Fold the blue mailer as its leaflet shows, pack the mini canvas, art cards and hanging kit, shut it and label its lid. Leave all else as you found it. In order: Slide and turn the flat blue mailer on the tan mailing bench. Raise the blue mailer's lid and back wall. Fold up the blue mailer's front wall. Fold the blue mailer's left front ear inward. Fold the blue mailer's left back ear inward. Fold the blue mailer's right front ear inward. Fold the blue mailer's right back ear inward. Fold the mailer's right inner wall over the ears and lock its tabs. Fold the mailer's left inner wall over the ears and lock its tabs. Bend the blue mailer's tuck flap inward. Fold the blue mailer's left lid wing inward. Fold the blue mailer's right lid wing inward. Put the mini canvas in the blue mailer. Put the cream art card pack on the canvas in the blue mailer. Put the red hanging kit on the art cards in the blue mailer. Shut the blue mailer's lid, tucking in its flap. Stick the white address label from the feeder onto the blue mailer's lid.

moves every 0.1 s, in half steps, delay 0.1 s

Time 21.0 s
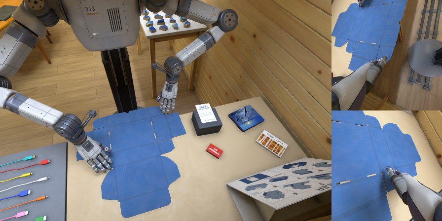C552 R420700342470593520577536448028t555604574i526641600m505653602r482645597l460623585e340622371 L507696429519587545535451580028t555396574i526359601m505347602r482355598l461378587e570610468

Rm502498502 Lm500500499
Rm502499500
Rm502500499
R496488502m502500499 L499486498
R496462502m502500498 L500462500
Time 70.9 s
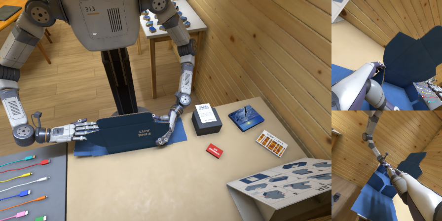C552 R408690357547587518585451517030t555604574i526644597m504653602r483642601l460623585e323639406 L487692368406517471469495595096t527522617i521382616m504382619r487381615l472390598e532656482

Rr500503496
hold
R493502499
R461510501499504503500
R422518504499506507500
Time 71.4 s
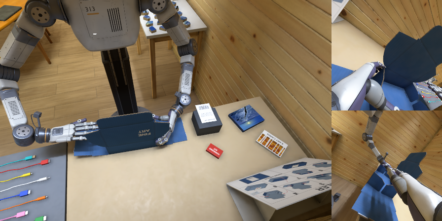C552 R406690357547587518585451517030t555604574i526644597m504653602r483642601l460623585e323638406 L487692368406517471469495595096t527522617i521382616m504382619r487381615l472390598e532656482

R401524505498508510500 Lr500501500
R396524505498508510500e459460526
R398528504498508510500e464462522
R400532504498508510500e472466520
R407542505494508512500e480478518 Lr500499500
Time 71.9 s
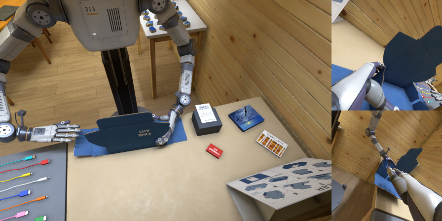C552 R382696358541590513590457511030t555604574i526644597m504653602r483642601l460623585e314630412 L487691368406517471469495595096t527522617i521382616m504382619r487382615l472390598e532656482

R415550503491506513500
R430560502489504514500
R448562503488502512500
R470562503493502508500
R494554505496500506500
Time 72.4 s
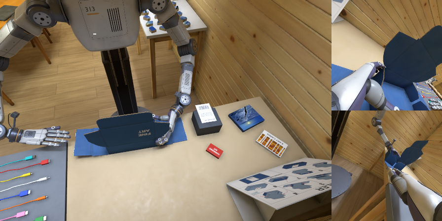C552 R363710359532594504594467510030t555604574i526644597m504653602r483642601l460623585e312629417 L487691368406517471469495595096t527522617i521382616m504382619r487381615l472390598e532656482

R526534508
R553514510
R568502512e504506503
R569494514502500499500 Lr500501500
R555468509506500495500r500499500
